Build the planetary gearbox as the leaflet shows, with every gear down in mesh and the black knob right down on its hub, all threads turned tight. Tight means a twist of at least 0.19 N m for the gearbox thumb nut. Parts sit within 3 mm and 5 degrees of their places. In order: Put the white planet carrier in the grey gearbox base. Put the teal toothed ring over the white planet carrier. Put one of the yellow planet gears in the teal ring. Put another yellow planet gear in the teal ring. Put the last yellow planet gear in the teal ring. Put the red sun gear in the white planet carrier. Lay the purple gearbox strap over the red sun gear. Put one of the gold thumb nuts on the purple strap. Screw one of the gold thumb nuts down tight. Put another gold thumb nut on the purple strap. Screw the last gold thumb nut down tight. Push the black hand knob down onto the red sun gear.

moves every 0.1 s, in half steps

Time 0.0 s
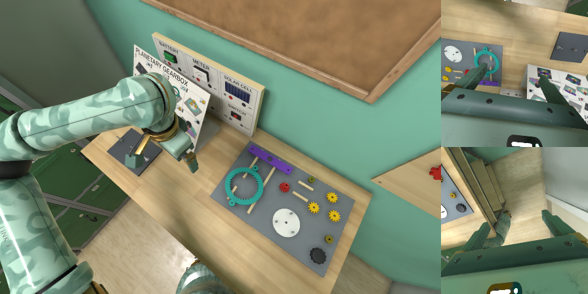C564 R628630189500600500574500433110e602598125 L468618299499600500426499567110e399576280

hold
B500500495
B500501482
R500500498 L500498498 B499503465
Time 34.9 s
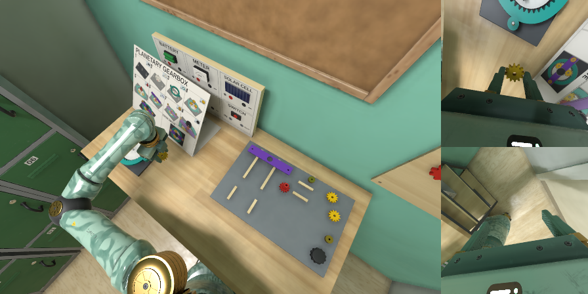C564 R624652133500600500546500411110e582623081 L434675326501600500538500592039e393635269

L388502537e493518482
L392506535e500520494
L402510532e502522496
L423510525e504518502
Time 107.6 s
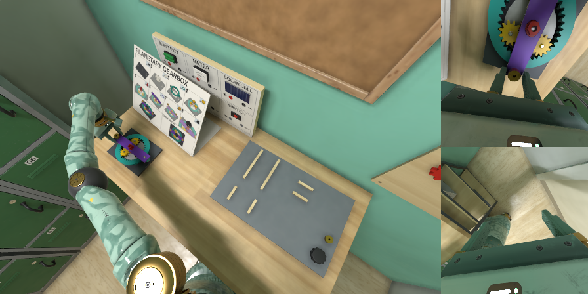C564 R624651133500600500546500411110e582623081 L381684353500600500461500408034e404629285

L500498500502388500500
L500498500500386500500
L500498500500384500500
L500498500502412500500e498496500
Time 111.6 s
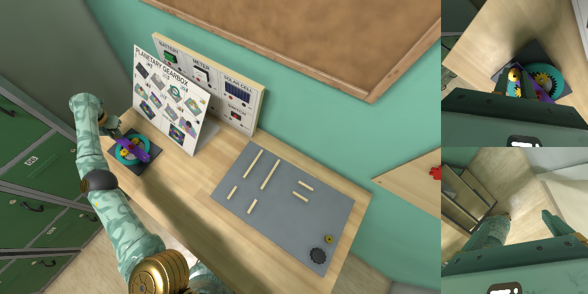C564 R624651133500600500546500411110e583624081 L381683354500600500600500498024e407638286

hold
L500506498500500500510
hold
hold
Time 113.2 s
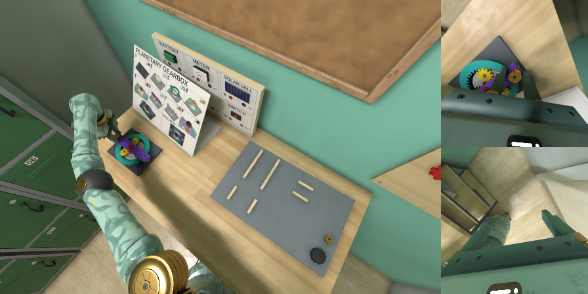C564 R624651133500600500546500411110e582624081 L382684354500600500484500599034e405634285

L498498500500386502500
L498498500500386500500
L500498500500386500500
L500498500500388500500e500496498
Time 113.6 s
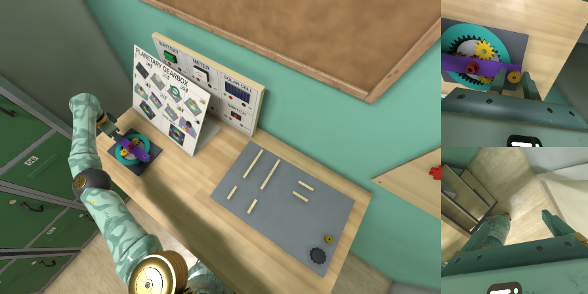C564 R624651133500600500546500411110e583624081 L381684354500600500416500555034e405632285

L500498500500388500500
L498498498500386500500
L498498498500386502500
L498498500500386502500
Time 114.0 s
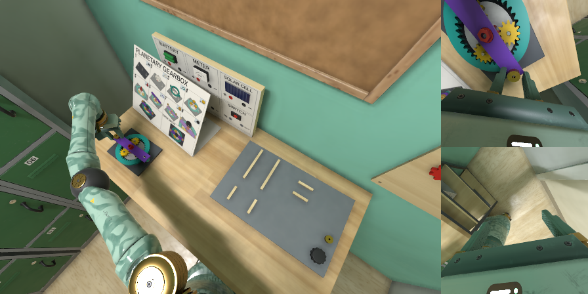C564 R624651133500600500546500411110e582624081 L381684354500600500403500476034e405631285

L500500500500386500500
L500500500502388500500
L498498500502386500500
L498498500502388500500
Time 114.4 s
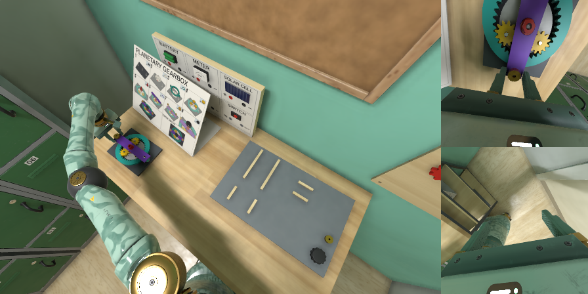C564 R624651133500600500546500411110e583624081 L381684354500600500452500412034e405628285

L500498500500388500500
L500498500500388500500
L500498500502386500500
L500498500502394500500
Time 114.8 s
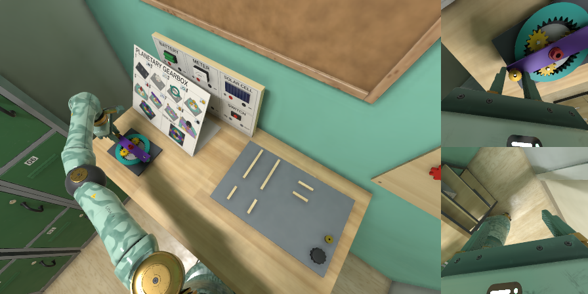C564 R624651133500600500546500411110e582624081 L382684354500600500533500406034e405625285

L498498500500434500500
L500500500500476500500
L500500500500496500500
L498498500500500500473
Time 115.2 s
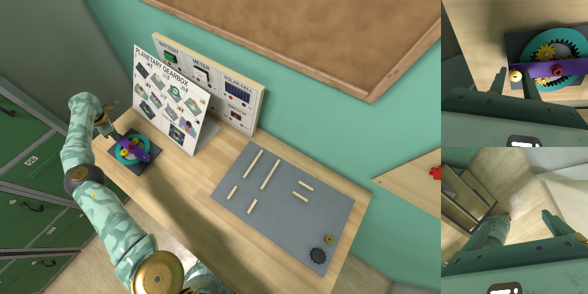C564 R624651133500600500546500411110e583624081 L381684354500600500559500419034e405624285

hold
L500500500
hold
L498500500500508500500
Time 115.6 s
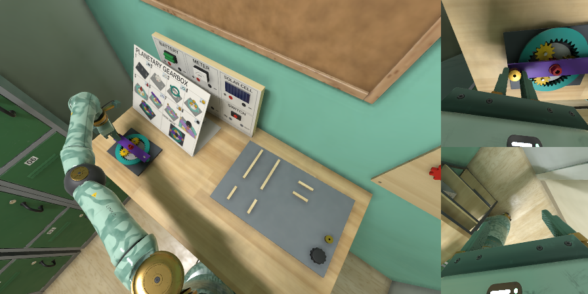C564 R624651133500600500546500411110e583624081 L382684353500600499559499419024e405624286

L498500500500546500500
L498500500500588500500e496518496
L498502500500610500500
L500502500500614498500
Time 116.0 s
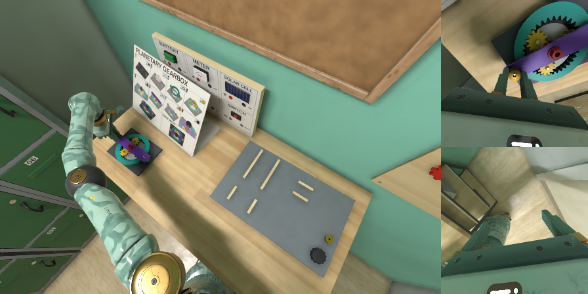C564 R624651133500600500546500411110e582624081 L381684354500600500511500401024e405627285

L500502498500614500500
L500502498500614500500
L500502498498616500500
L500504498498616500500
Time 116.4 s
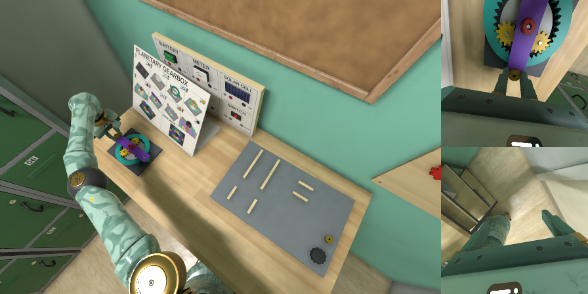C564 R624651133500600500546500411110e582624081 L381684354500600501434500425024e404629285

L500504496498614498500
L500504496498614498500
L500504496498614500500
L498504496498616500500
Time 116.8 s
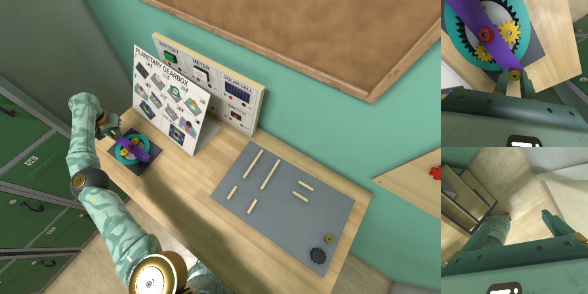C564 R624651133500600500546500411110e582624081 L382684354500600501400500497024e405631285

L498504496498614500500
L498506496498614498500
L498506496498614498500
L498506496498614500500
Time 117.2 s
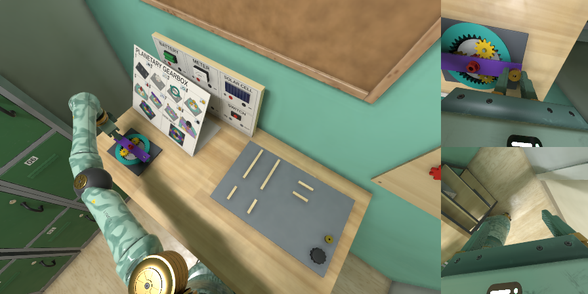C564 R624652133500600500546500411110e582624081 L382684354500600500430500572024e406633286

L498506496500616500500
L498506496500614500500
L498506496498614500500
L498506496498614498500
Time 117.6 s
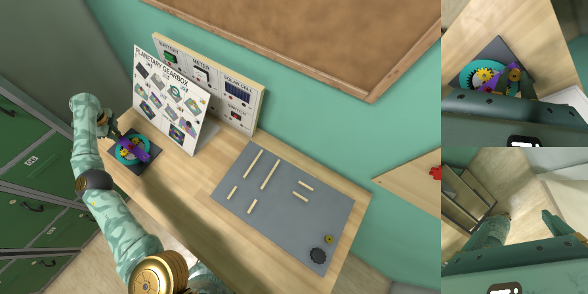C564 R624651133500600500546500411110e582624081 L382684354500600501506499600024e405634286

L498506496498614498500
L498506496500616498500e502516500
L498506496500616500500
L498508496500616500500
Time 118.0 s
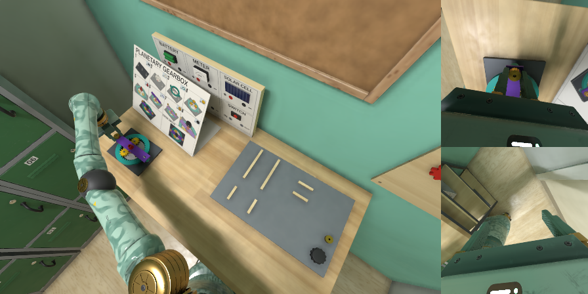C564 R624651133500600500546500411110e583624081 L381683354500600501578500563024e406637286

L500508496498614498500
L500508498498606498500
L500508498498568498500
hold
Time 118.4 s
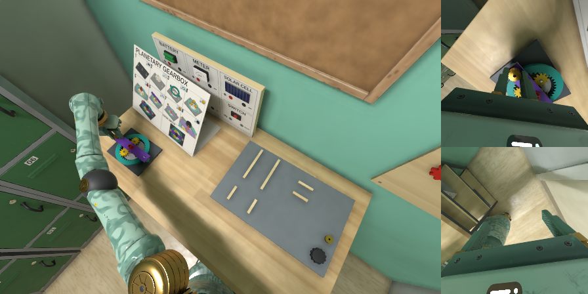C564 R624651133500600500546500411110e583624081 L381683354500600500600500502024e407637287

hold
hold
L500506498500500500510
hold
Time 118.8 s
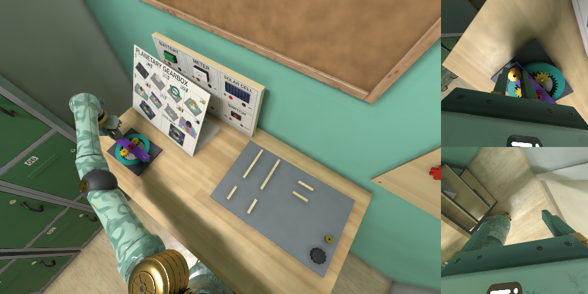C564 R624651133500600500546500411110e582624081 L381684354499600500600501497025e407637286

hold
hold
L500502500500476498500
L500500500500432500500
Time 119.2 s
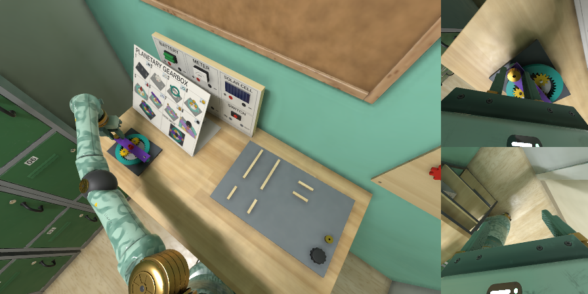C564 R624651133500600500546500411110e582624081 L382684354500600500600500509034e406638286

L498500500498400502500
L498500498500388500500
L500500500500386500500
L498500500500386502500
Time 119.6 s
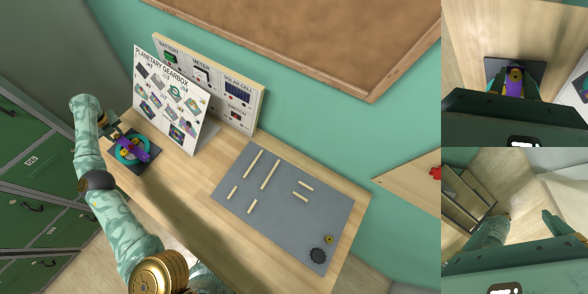C564 R624651133500600500546500411110e582624081 L381684354500600500570500572034e406636286

L500500500500386502500
L500500498500386500500e496498498
L498500498500386500500
L498500500500386500500
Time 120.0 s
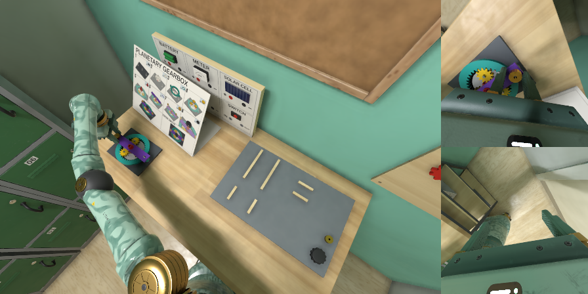C564 R624651133500600500546500411110e582624081 L381684354500600500484500599034e405635285

L498498500500386502500
L500498500500388502500
L500500500500386500500
L498500500500386500500
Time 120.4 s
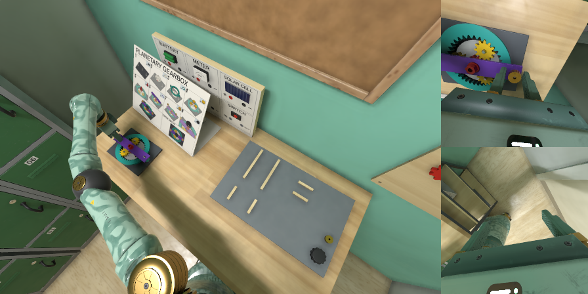C564 R624651133500600500546500411110e582624081 L381685354500600500422500563034e405633285

L498498500500386500500
L500498500500388500500
L500498500500386500500
L500498500500386500500e502496500
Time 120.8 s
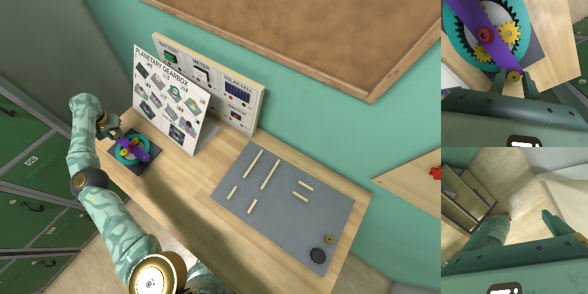C564 R624651133500600500546500411110e582624081 L381685354500600500401500485034e405631285

L500498500502388500500
L500498500502386500500
L498498498500386500500
L498498498500388500500
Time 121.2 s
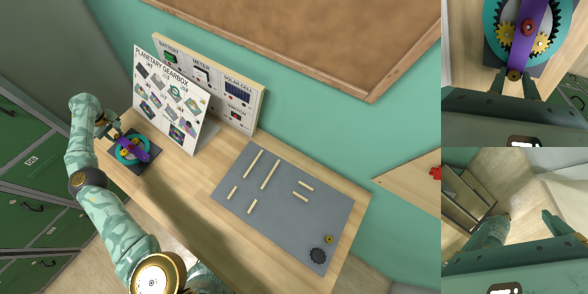C564 R624651133500600500546500411110e582624081 L381684354500600500453500412034e405629285

L498498500500388500500
L500498500500386500500
L500498502502386500500
L500498500502388502500
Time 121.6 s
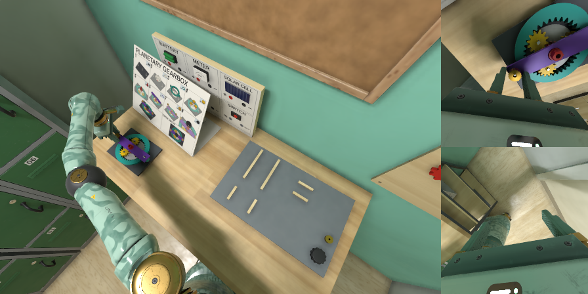C564 R624651133500600500546500411110e583624081 L381684354500600500533500406034e405626285

L498498500500412500500
L498500500500456500500
L500500500500488500500
hold
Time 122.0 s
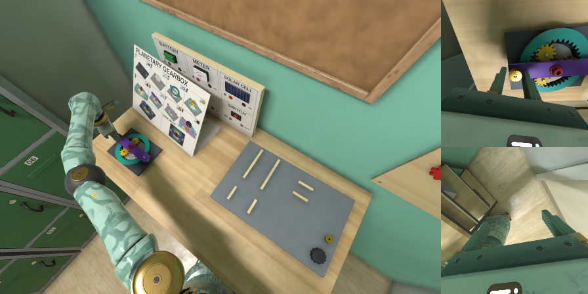C564 R624651133500600500546500411110e583624081 L381684354500600500560500420034e405625286

L500498498500502500473
hold
hold
hold
L498500500500524500500
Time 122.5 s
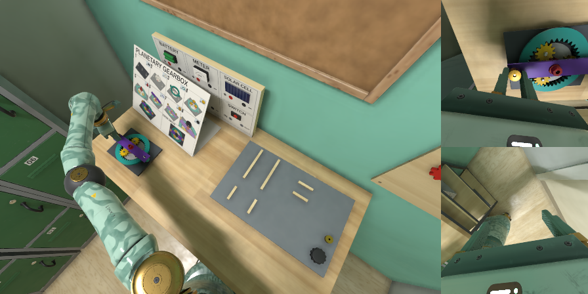C564 R624651133500600500546500411110e583624081 L382684353500600499559500419024e405625285

L498500500500568500500
L498502500500600500500
L500502500500612498500
L500502500500614498500
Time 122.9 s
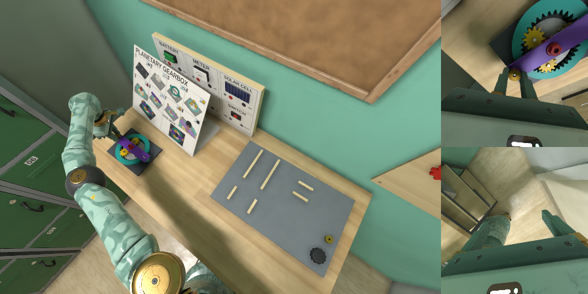C564 R624651133500600500546500411110e582624081 L381684354500600500501500400024e405627285

L500502498498614500500
L500502498498612500500
L500502498498612500500
L500504496500614500500
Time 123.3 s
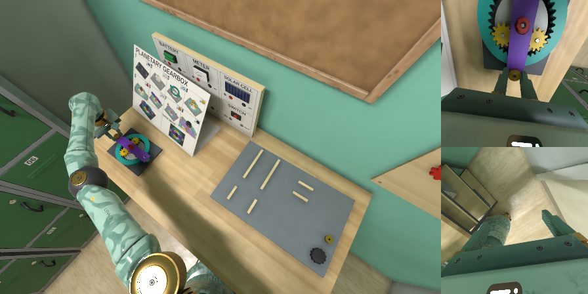C564 R624651133500600500546500411110e583624081 L382684354500600500427500432024e405629285

L500504496500614498500
L498504496498614498500e504522502
L498504496498614500500
L498504496498614500500
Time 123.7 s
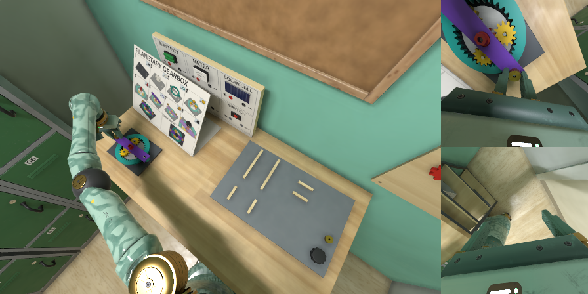C564 R624651133500600500546500411110e583624081 L382684354500600501400500508024e405632285

L498504496498612500500
L500504496498612500500
L500504496498614498500
L500504496498614498500
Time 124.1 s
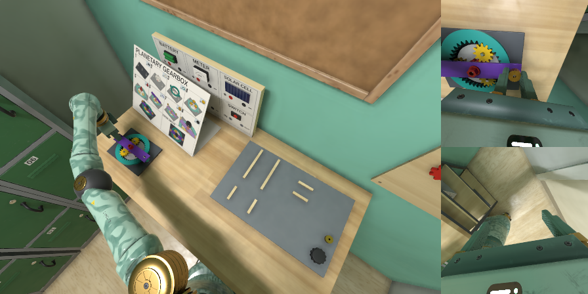C564 R624651133500600500546500411110e583624081 L382684354500600500438500579024e405634285

L500506496498612498500
L500506496500612500500
L500506496500614498500
L500506496498614498500
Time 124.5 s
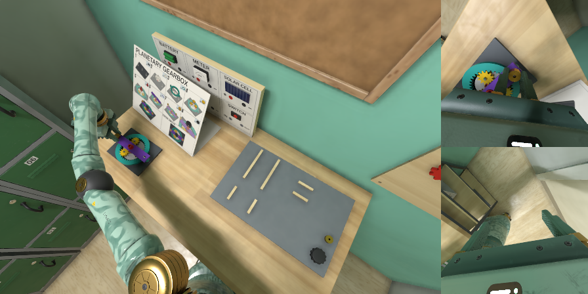C564 R624651133500600500546500411110e583624081 L381684354500600501516499599024e405635285

L500506496498614500500
L500506496498614500500
L498506496498616498500
L498504498500614498500
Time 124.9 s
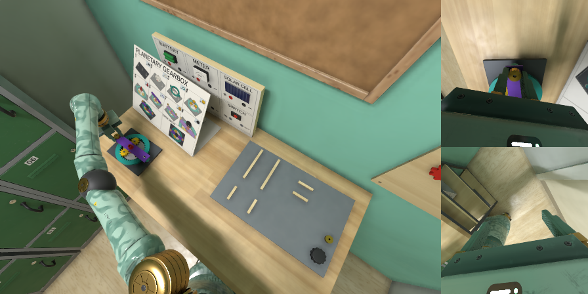C564 R624651133500600500546500411110e583624081 L382684354500600500584500555025e406637286

L500502498500614498500
L500502498500594500500
L500502500500558500500
L500502498498528500500
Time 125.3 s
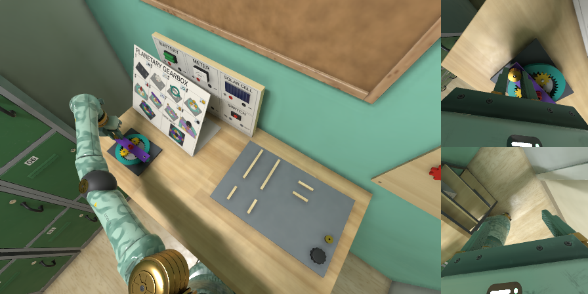C564 R624651133500600500546500411110e583624081 L381684354500600501600500495025e406638286

hold
hold
L500502498500508500500
L500502498500514500500
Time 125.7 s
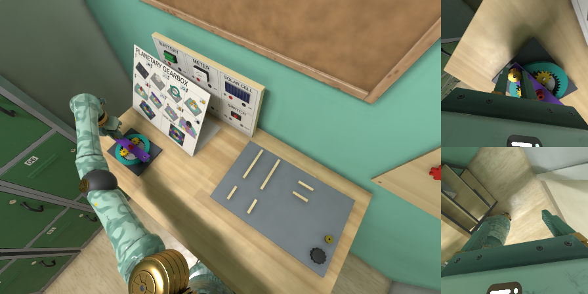C564 R624651133500600500546500411110e583624081 L381684354500600500599500489024e406638286

L500502498498512500500
hold
hold
L502502498500500500510
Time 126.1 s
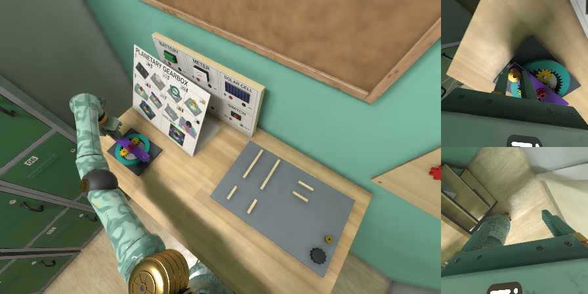C564 R624651133500600500546500411110e583624081 L381684354500600500599500483024e407637286

hold
hold
hold
L500500500
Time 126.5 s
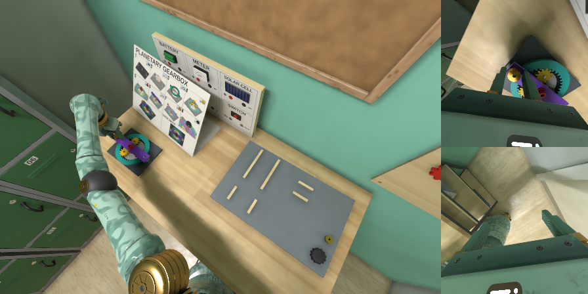C564 R624651133500600500546500411110e583624081 L381684354500600500599500483034e406638286

L500488500
L506474498500498500506
L527460486500492500500
L554454473500484500500
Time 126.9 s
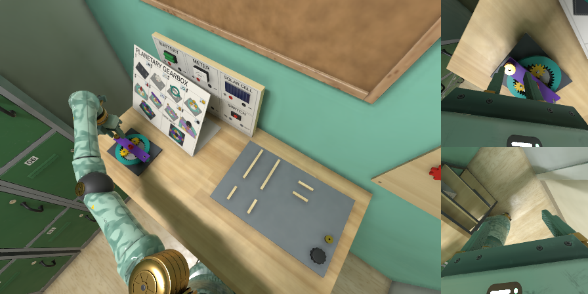C564 R624651133500600500546500411110e583624081 L385678352500600501599501487040e404637284

L578468461500476500500e459516448
L595488452500470498500
L603500448498468498500
L607502445498468498500
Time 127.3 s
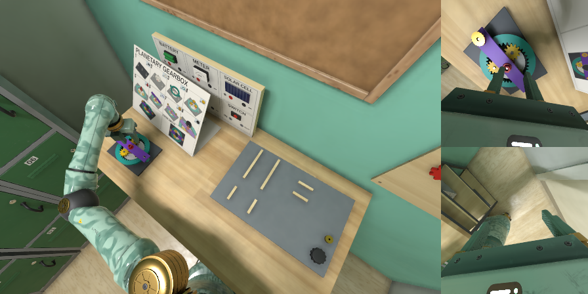C564 R624651133500600500546500411110e583624081 L405676342499600501600501507040e396638273

L607502447498468498500
L607502447498468498500e487476481
L607502447498468496500e493478490
L605502448498468496500e498476498
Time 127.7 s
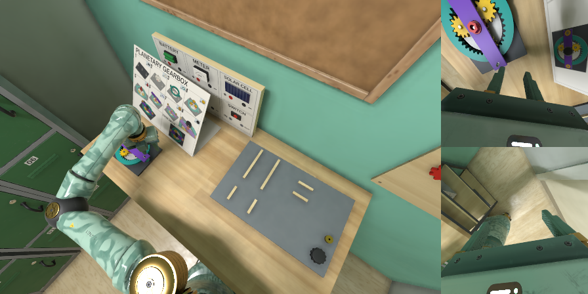C564 R624651133500600500546500411110e583624081 L428676330499600501595500530040e392633268

L607502447498468498500e502472508
L607502447500468498500e509472517
L607502447500468498500e516472525
L607502447498468498500e524472537
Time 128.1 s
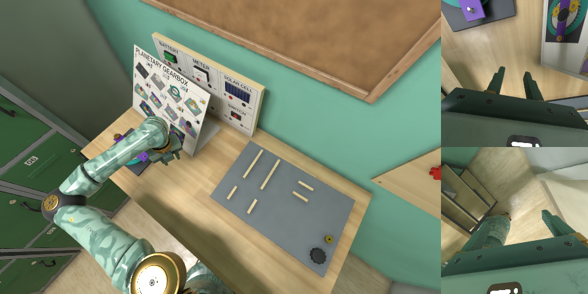C564 R624651133500600500546500411110e583624081 L449677319499600501586500551040e394628271

L609502447498468498500e531474544
L609502447500468498500e541480554
L609502445500468498500e548488559
L609500445500468498500e558494565
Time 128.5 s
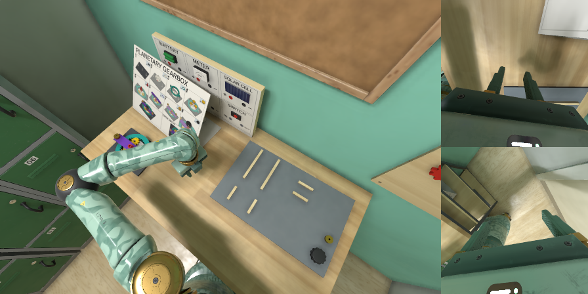C564 R624651133500600500546500411110e582624081 L472677308499600501572500569040e402623282

L609502445498468498500
L609504447498470498500
L609502445500470498500
L607502445500468498500
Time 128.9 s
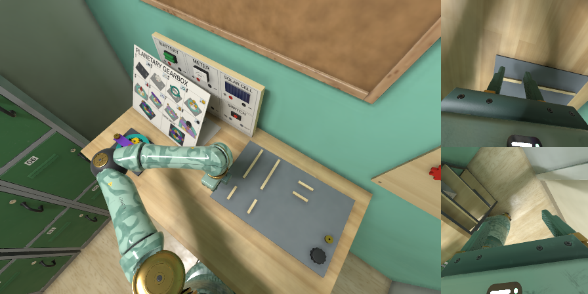C564 R624651133500600500546500411110e583624081 L494678297500600501555500583040e419624297

L605502446498468498500
L607502445498470500500
L607502445500470500500
L605502446500468498500e628524524
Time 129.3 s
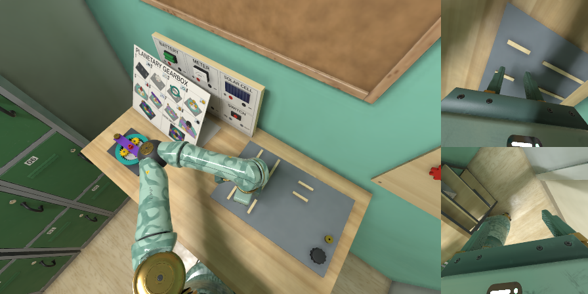C564 R624651133500600500546500411110e583624081 L516678286499600500535500594040e445633307

L605502444500468498500
L605500446500468498500
L605500446500470498500
L605500446500470498500
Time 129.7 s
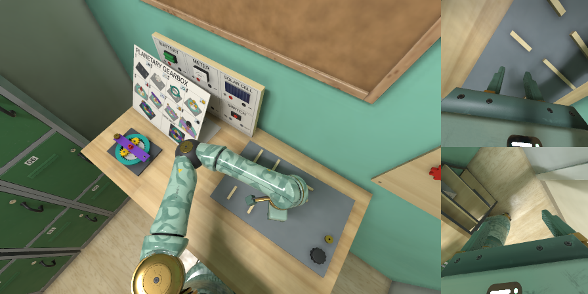C564 R624651133500600500546500411110e583624081 L538679274499600500514500599040e472635308

L603502448500468500500
L603502448500468498500
L605502448502468498500
L605502448502468498500
